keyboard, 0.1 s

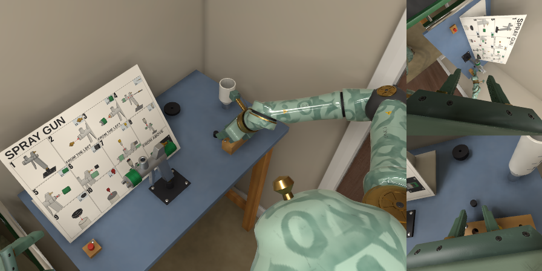R 64 857 707, -46 80 39, 64 -1 77, 36. L -274 579 209, 17 64 75, -18 -73 66, 60. Base. Camera 905, 0 78 63, 100 0 0

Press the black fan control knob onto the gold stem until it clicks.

R> a6 f6 w4
